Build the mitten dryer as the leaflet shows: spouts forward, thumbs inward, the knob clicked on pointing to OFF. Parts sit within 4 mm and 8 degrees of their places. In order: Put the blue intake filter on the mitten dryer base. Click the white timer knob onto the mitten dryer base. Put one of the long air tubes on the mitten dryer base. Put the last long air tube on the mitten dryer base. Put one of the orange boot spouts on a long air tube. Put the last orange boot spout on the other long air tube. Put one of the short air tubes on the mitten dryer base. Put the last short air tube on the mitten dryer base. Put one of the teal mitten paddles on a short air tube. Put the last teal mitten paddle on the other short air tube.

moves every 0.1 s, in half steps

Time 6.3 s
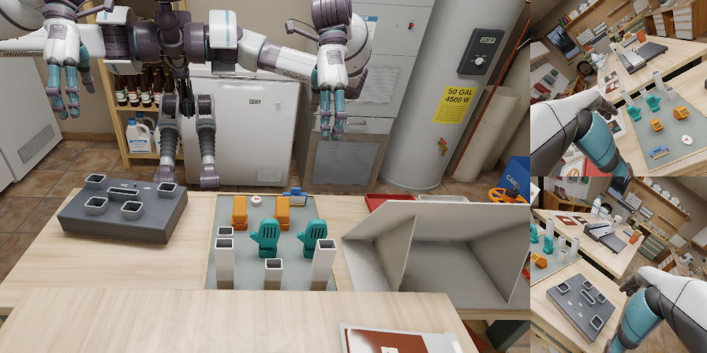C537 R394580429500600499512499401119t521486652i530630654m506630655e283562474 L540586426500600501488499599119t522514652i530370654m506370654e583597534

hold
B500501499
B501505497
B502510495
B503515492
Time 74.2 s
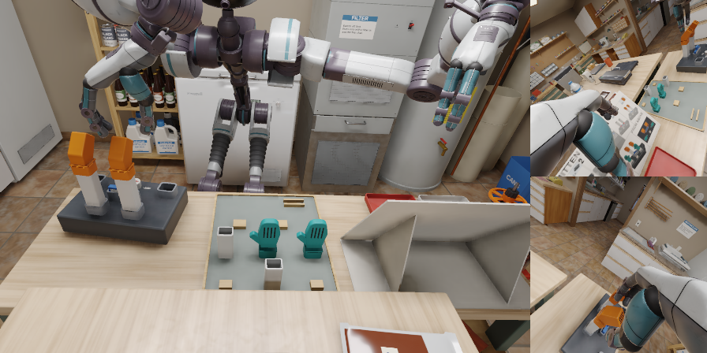C537 R436577392501600502401501488058t522519653i534597655m509597654e377515469 L602566405500600500553500585119t522514652i530370654m506370654e641584507

R572518470506440502500
R572532472504440502500e524510482
R570536474504440502500e522512482
R570542476504440502500e520516480
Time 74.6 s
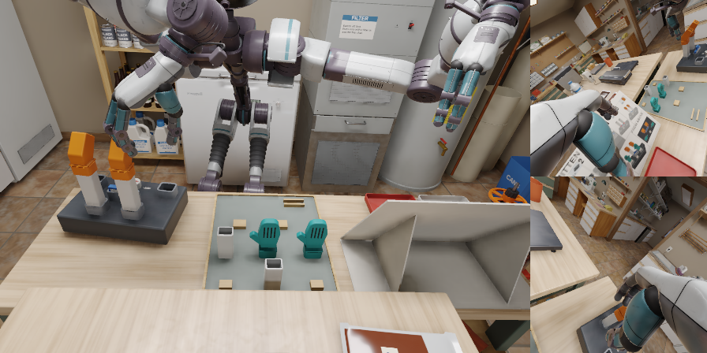C537 R450583386497600506414500449058t522519653i534597655m509597654e383517465 L602566405500600500553500585119t522514652i530370654m506370654e641585507

R572546476504440502500
R572550476504440502500
R572554474502440504500
R572554476502440504500
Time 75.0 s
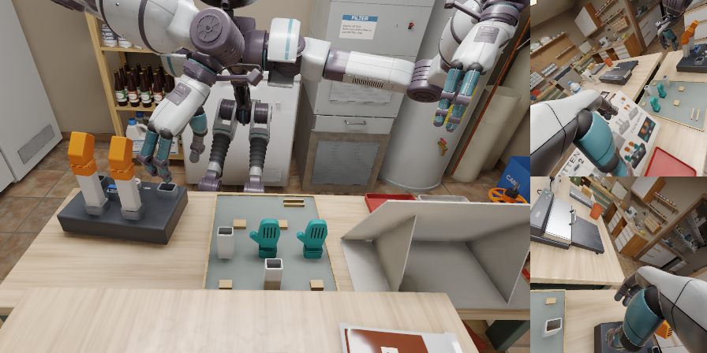C537 R464593381490599506442499418058t522519653i534597655m509597654e387522460 L602566405500600500553500585119t522514652i530370654m506370654e641584507

R572558476502440504500
R570562478500442502500e512534478
R568572478500442502500e514538476
R564578480500446502500
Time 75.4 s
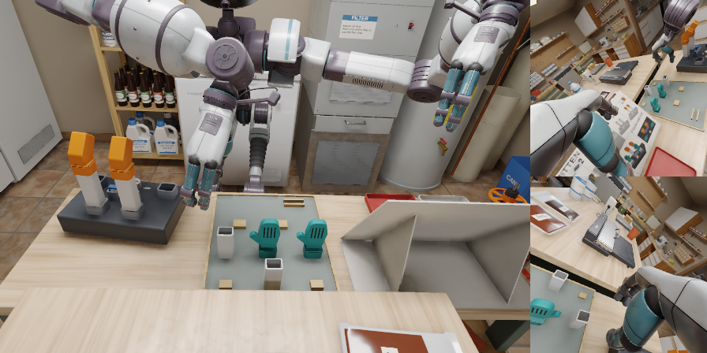C537 R478605377485599503479499402058t522519653i534597655m509597654e391528456 L602566405500600500553500585119t522514652i530370654m506370654e641585507

R558584482500450502500
R544582486498462502500
R528574492498476500500
R514554498
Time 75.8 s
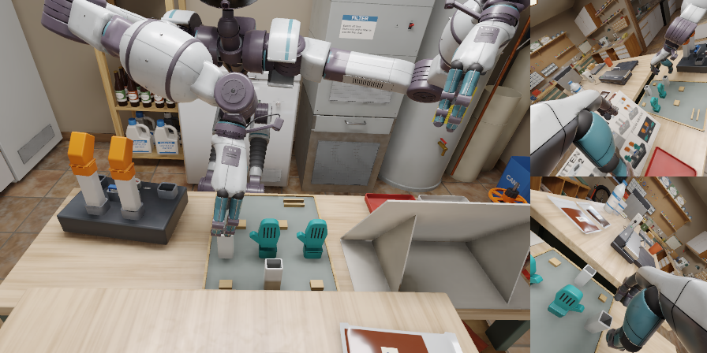C537 R486620374482598499502499400058t522519653i534597655m509597654e394538451 L602566405500600500553500585119t522514652i530370654m506370654e641585507

R504532500500496498500
R500516500
hold
hold
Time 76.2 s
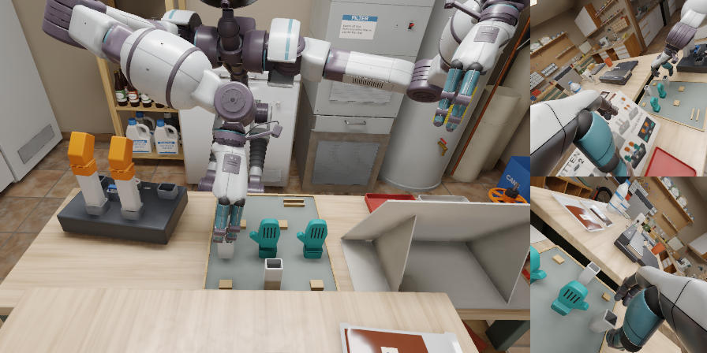C537 R486623374483599499503499400058t522519653i534597655m509597654e393540450 L602566405500600500553500585119t522514652i530370654m506370654e641585507

hold
R500528502t500502501i499498500m500498500
R502552502498498498500t500506501i499495500m500495500
R502556502t500509500i500491500m500492500
R500536500t500511500i500490500m500490500
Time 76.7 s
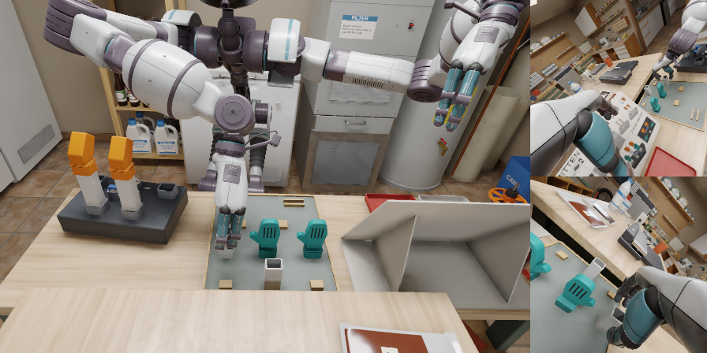C537 R486631374484599498503498400048t522524653i533592655m509593654e393545448 L602566405500600500553500585119t522514652i530370654m506370654e641585507

R500516500t500511500i500489500m500489500
R500506502t500510500i500489500m500489500
Rt500510500i500493500m500493500e506490502
Rt499503500i500495500m500495500 Le500500500
